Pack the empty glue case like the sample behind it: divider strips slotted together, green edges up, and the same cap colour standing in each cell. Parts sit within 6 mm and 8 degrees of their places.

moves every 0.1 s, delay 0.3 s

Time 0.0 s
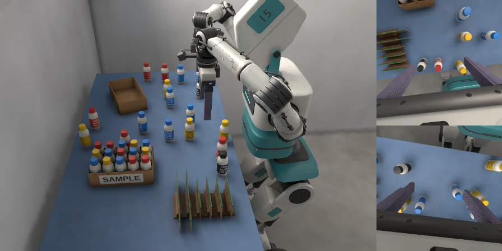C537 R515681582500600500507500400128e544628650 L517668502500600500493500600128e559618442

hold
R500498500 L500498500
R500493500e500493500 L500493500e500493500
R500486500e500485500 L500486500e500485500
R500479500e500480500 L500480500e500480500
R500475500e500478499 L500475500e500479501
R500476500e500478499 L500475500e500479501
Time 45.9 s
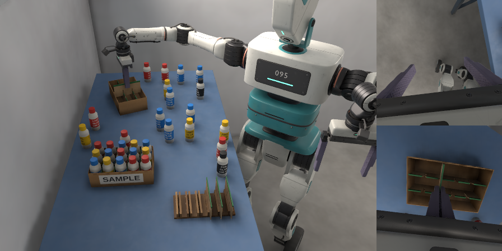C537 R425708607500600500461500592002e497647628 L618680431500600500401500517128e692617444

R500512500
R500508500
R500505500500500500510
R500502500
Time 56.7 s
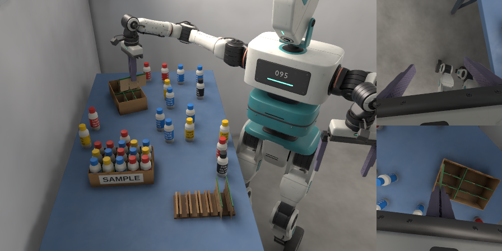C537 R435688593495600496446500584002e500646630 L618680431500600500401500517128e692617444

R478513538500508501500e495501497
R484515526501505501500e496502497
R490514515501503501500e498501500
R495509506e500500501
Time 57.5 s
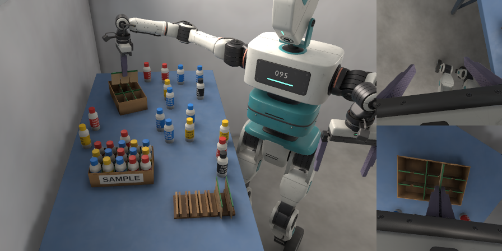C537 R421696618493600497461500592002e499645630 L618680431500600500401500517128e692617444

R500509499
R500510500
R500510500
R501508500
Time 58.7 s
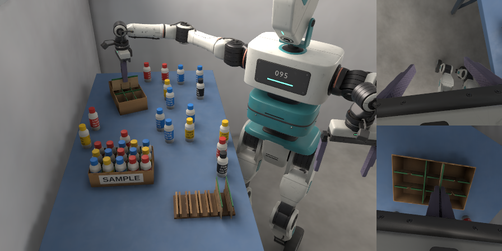C537 R421705618498600499461500592002e497645628 L618680431500600500401500517128e692617444

R500519500
R500516500
R500512500
R500508500
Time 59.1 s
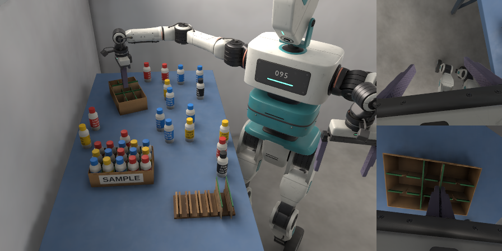C537 R421713618500600500461500592002e496645627 L618680431500600500401500517128e692617444

R499505500499500500510
R500503500
R500501500
hold
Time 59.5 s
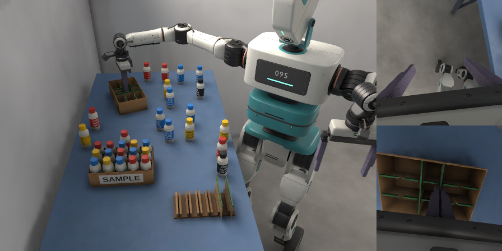C537 R421718618500600500461500592002e496645627 L618680431500600500401500517128e692617444

hold
hold
hold
hold
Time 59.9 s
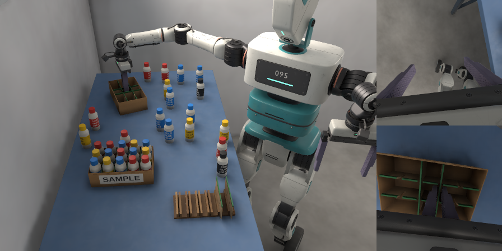C537 R421719618500600500461500592012e495645626 L618680431500600500401500517128e692617444

hold
hold
hold
R500491500e500502499
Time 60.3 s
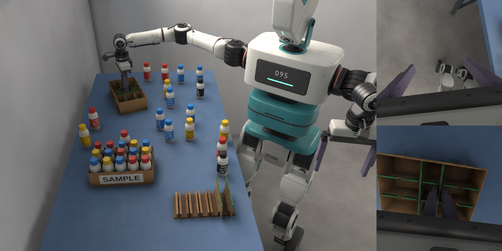C537 R421719618500600499461500592012e496645626 L618680431500600500401500517128e692617444

R500479500e501503500
R503467496501499500500
R506459490501498500500
R514464478500495500500
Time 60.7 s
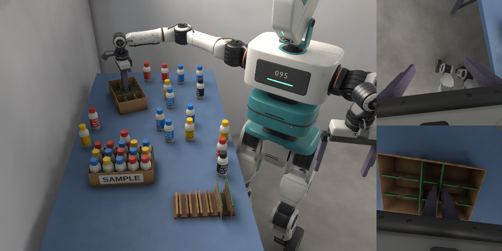C537 R421716618500600499461500592012e496646627 L618680431500600500401500517128e692617444

R522474465500493499500
R526484457500492499500
R527492454500491499508e503503504
R529498453500490499500e501503502
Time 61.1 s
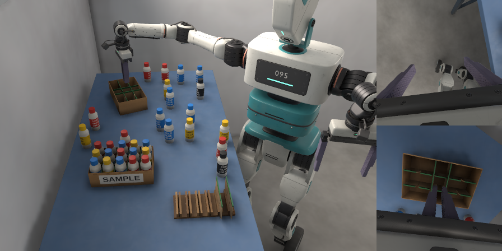C537 R425700611499600500456500590012e497645628 L618680431500600500401500517128e692617444

R529500452500490499500e499501500
R529501452499491499500e496500497
R530501452499491499500e493500495
R530501452499490499500e490499492
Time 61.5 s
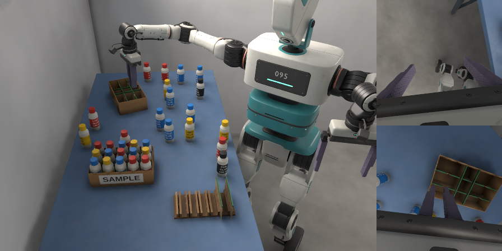C537 R437697591499600501444499583020e499646630 L618680431500600500401500517128e692618444

R529501452499490499500e487499488
R528501452500491499500e484498485
R529500452500491499500e482498481
R529500453499490499500
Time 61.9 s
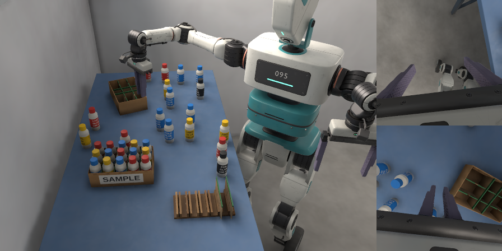C537 R450697570499600500433499574020e497646628 L618680431500600500401500517128e692617444

R528501454499490499500
R528501453499491499500
R528500453500491499500
R528500453500491499500
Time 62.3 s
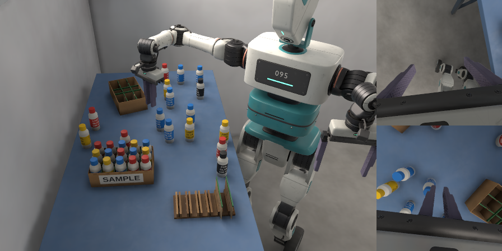C537 R462697549499600500423499564020e490645620 L618680431500600500401500517128e692617444

R529500453499490500500e483496460
R529500454499490500500e485495458
R528500454499491500500e487495454
R527501453500491499500e489497452
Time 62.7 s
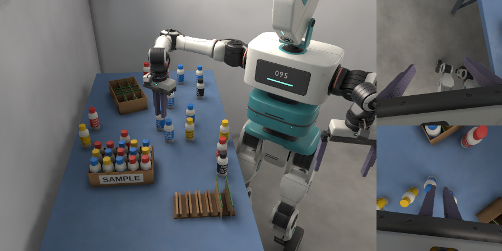C537 R475697528500600501415499552020e480644604 L618680431500600500401500517128e692617444

R528501453500491499500e493496450
R528501454499491500500
R528500454499490500500
R528500453499490500500
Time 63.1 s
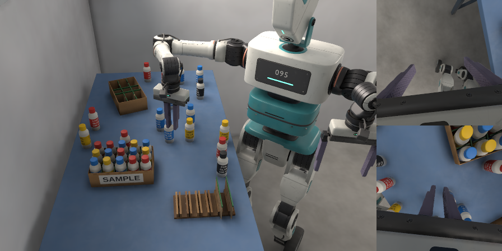C537 R487697508500600501408500539020e474642583 L618680431500600500401500517128e692617444

R528502453499491500500
R528503454499491500500
R528503454499491500500
R527504454499491500500
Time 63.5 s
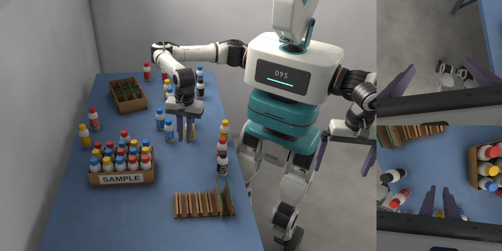C537 R500697487500600501403500526020e474641560 L618680431500600500401500517128e692617444

R527504454499490500500
R528505453499490500500
R527507454499491500500
R526510456499492500500
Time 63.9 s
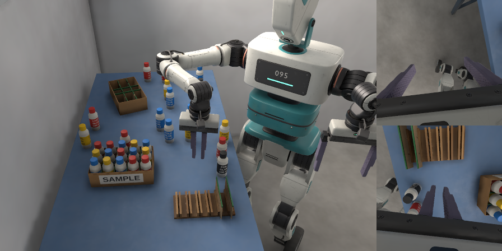C537 R512699467500600501401500512020e482641538 L618680431500600500401500517128e692617444

R523512460499492500500
R516513471499494500500
R509513483499497501500
R503509492
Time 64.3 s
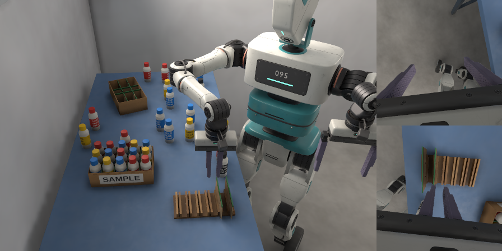C537 R524703447500600501400500498020e495642518 L618680431500600500401500517128e692617444

R500503497499499500500
hold
hold
hold
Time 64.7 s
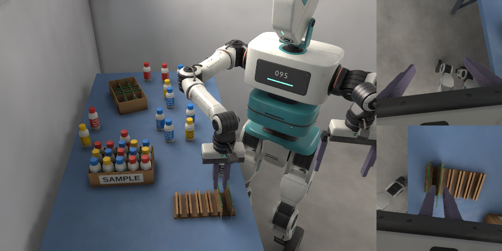C537 R528707440500600501400500494020e503644511 L618680431500600500401500517128e692617444

hold
R500506500
R500513500
R500517500
R500519500
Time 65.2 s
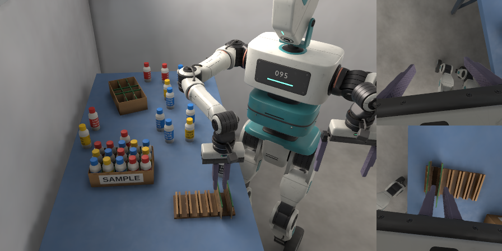C537 R528707440500600500400500493020e503644511 L618680431500600500401500517128e692617444

R500517500
R500514500
R500508500
hold
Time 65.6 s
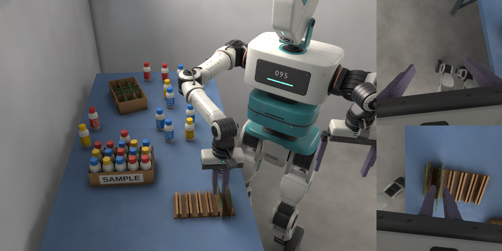C537 R528714440500600500400500493020e503647511 L618680431500600500401500517128e692617444

hold
R500500500500500500480
hold
hold
hold
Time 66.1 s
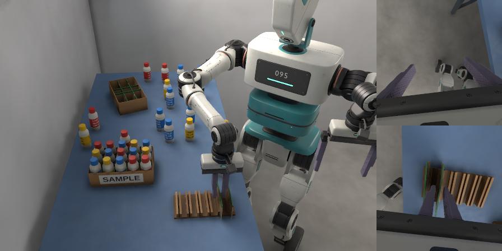C537 R528718440500600500400500493020e503649511 L618680431500600500401500517128e692617444

hold
hold
hold
hold
R500490500
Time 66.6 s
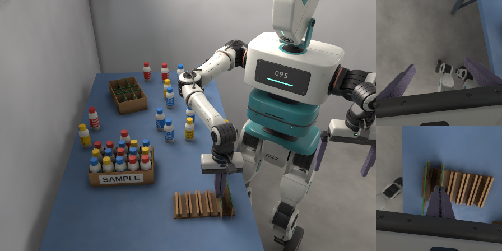C537 R528718440500600500400500493002e503649511 L618680431500600500401500517128e692617444

R499479501
R498467504500501500500
R496458507500502500500
R491453513500503500500
R487454521500505500500
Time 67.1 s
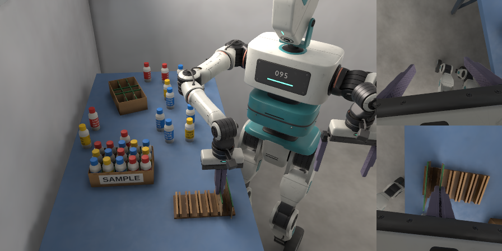C537 R528712441500600500400500493002e503647511 L618680431500600500401500517128e692617444

R482461529500507500500
R478470536500508500500
R475480541501509500500e472489538
R473489544501510500500
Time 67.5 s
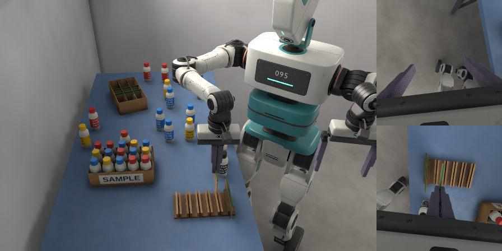C537 R523692448499600499400499499002e498637516 L618680431500600500401500517128e692617444

R472495545501510500500
R471499546501510500500
R471500546500511500500
R471501546500511500500
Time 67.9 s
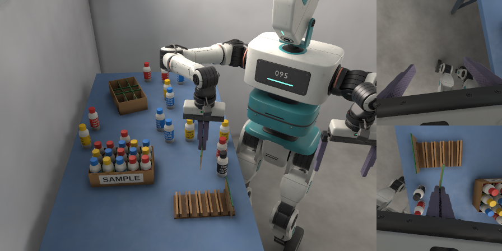C537 R512684466499600498401499514002e485633532 L618680431500600500401500517128e692617444

R471501546501510500500
R471501546501510500500
R472500546500511500500
R472500546500511500500
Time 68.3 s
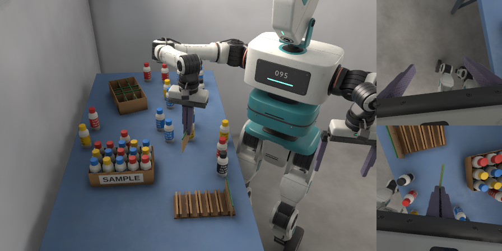C537 R499683486498600497404499529002e476635554 L618680431500600500401500517128e692617444

R471500546501510500500
R471500545501510500500
R472500545500510500500
R472500546500510501500
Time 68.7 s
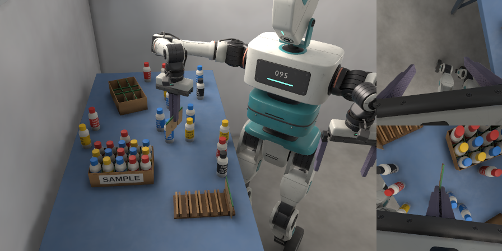C537 R487683507498600497410499544002e474638576 L618680431500600500401500517128e692617444

R471500546500511501500
R471501545500511500500
R472501545500510500500
R472501546500510501500
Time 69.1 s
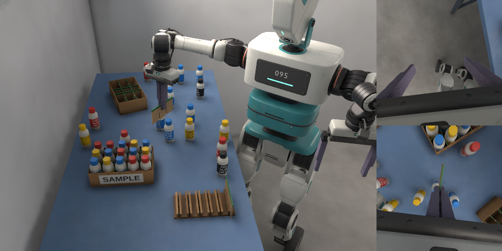C537 R474683527497600497418499558002e478641597 L618680431500600500401500517128e692617444

R471502546500510501500
R471503545500510501500
R471503545500511501500e516507521 Le501500500
R472503545500511501500
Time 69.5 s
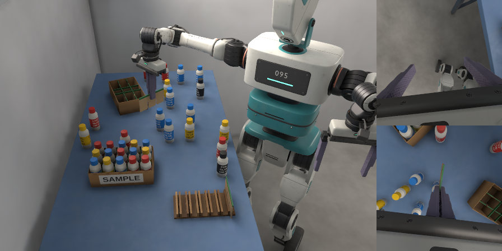C537 R461684547496600496429500570002e486644614 L618680431500600500401500517128e692617444

R472504545500510501500
R472506546501510501500
R471507545500510501500
R472509544500510501500
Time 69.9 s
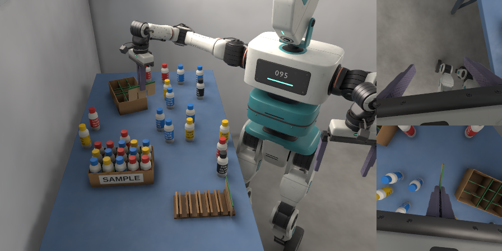C537 R449685567495600496441500581002e493646624 L618680431500600500401500517128e692617444

R474513542500510501500e506503505
R476517537500509501500
R483518525500506501500
R491516514501503501500
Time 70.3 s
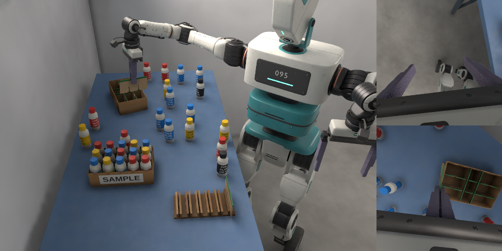C537 R436689587495600497454500589002e498647629 L618680431500600500401500517128e692617444

R496510505
hold
hold
hold
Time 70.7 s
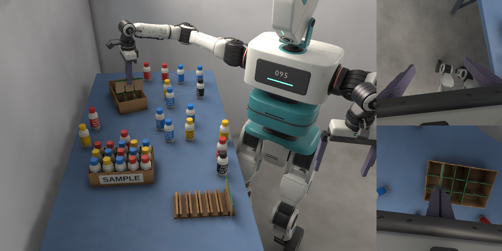C537 R430696597494600497461500592002e500647631 L618680431500600500401500517128e692617444

R501504500
R501508500
R501510500
R500510500
R501508500
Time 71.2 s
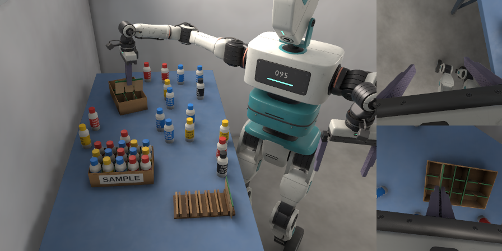C537 R430697597493600498461500592002e500647631 L618680431500600500401500517128e692617444

R501505500
R501505500500501498500
R499506500501500496500
R498508499502500496500
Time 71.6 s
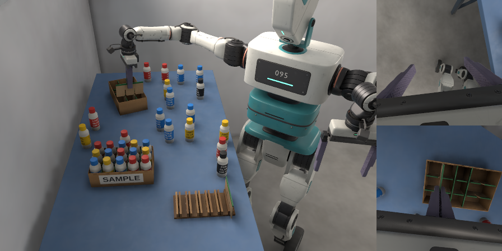C537 R430701597493600497461500592002e501647632 L618680431500600500401500517128e692617444

R498511499502500496500
R498516499
R499520500
R500521500
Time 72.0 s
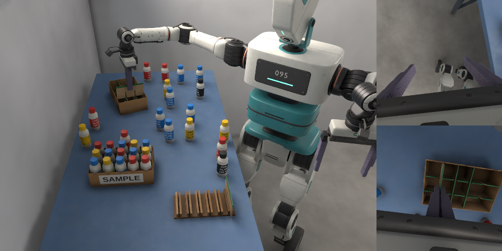C537 R430704597498600499461500592002e499647630 L618680431500600500401500517128e692617444

R500519500e501505500
R500516500e500505500
R500512500e499500500
R501508500e500500500
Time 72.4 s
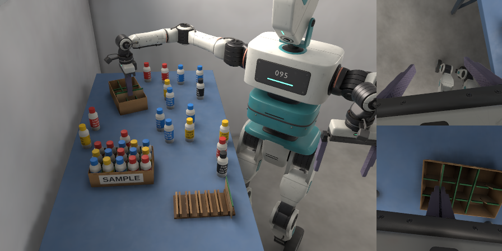C537 R430712597500600500461500592002e498646629 L618680431500600500401500517128e692617444

R500505499500500500510e498499499
Re499499499
hold
hold
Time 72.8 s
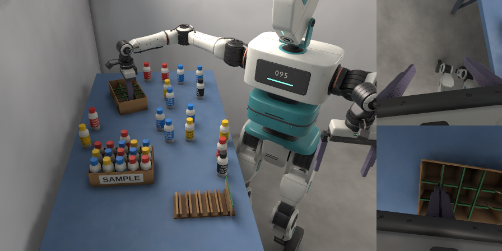C537 R430718597500600500461500592002e498648629 L618680431500600500401500517128e692617444

R500500501
hold
hold
hold
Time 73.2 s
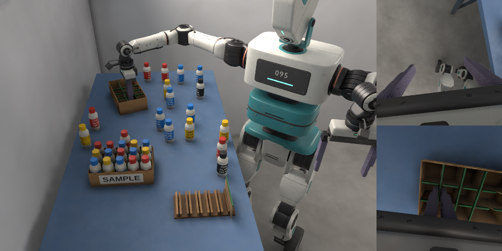C537 R430719596500600500461500592012e498647628 L618680431500600500401500517128e692617444

R500491500
R500480500
R502467498
R505458494500499500500
R512460483500496500500
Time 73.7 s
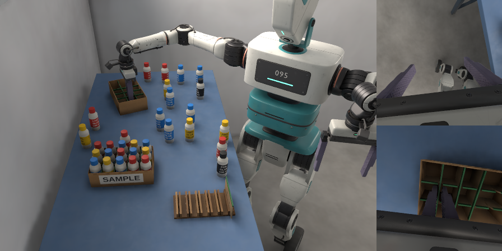C537 R430717597500600500461500592012e498647629 L618680431500600500401500517128e692617444

R519467471501493500500e497503496
R525478462501491499500
R529488457500490499508
R531496456500490499500
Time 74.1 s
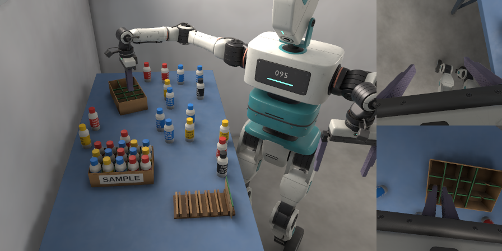C537 R432701593500600499459500591012e498646629 L618680431500600500401500517128e692617444

R531499455500490499500
R531501455499490499500
R531501455499490499500
R531500455499490499500
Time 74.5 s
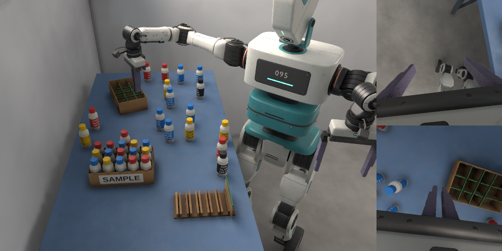C537 R444694575499600501446499584012e496647627 L618680431500600500401500517128e692617444

R531500455500489499500
R531500455500490499500
R530501456499490499500
R530501456499490499500
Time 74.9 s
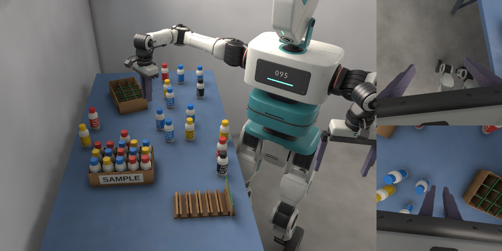C537 R458694556499600500434499575020e491645621 L618680431500600500401500517128e692617444

R530500455499490500500
R530500455499490500500e484493461
R530500456500490499500e485492458
R530500456500490500500e487493456
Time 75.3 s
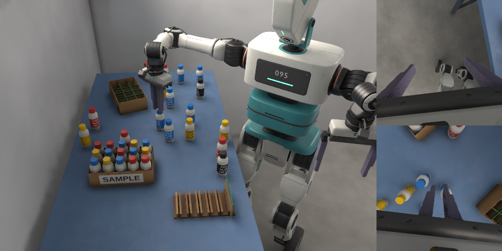C537 R471694536500600501423500564020e482644608 L618680431500600500401500517128e692617444

R531500456499490500500e490494454
R530500456499490499500e494493452
R530501456499490499500
R530501456499489500500
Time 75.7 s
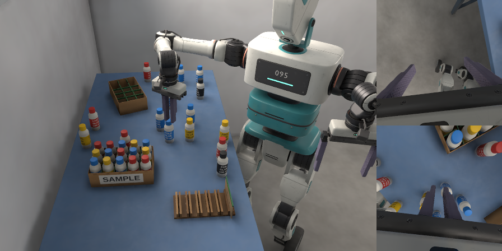C537 R485695516500600501414499551020e475641589 L618680431500600500401500517128e692617444

R531501456499489500500
R530502456499490500500
R530503456499490500500
R530503456499490500500
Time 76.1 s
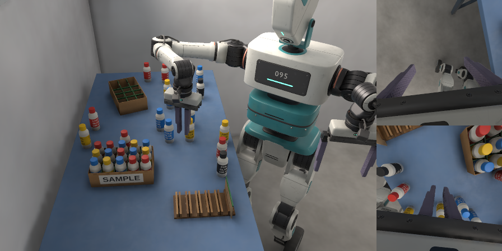C537 R498695497500600501407500537020e474638567 L618680431500600500401500517128e692618444

R530503456500490500500
R530504456500490500500
R530506456499490500500
R529507456498490500500
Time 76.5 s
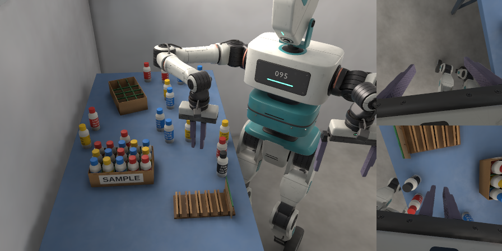C537 R512696477500600500402500522020e479638544 L618680431500600500401500517128e692617444

R529509457499490500500
R528513459499491500500
R524515463499492500500
R516516474499494500500
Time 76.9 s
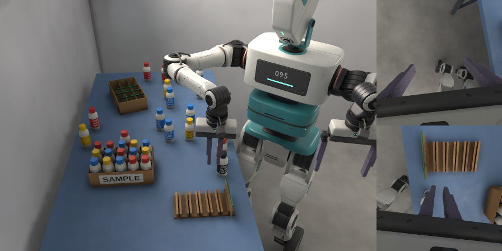C537 R525698458500600501400500506020e491638524 L618680431500600500401500517128e692617444

R509516486498496500500
R502510494
R500503498499500500500
hold
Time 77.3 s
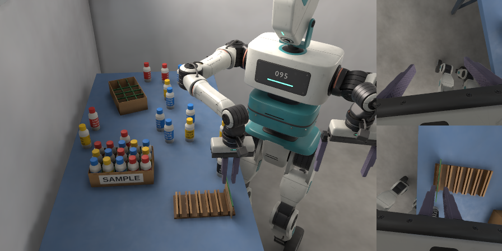C537 R536704443500600501400500494020e505641510 L618680431500600500401500517128e692617444

hold
R499506500
R499512500
R499517500
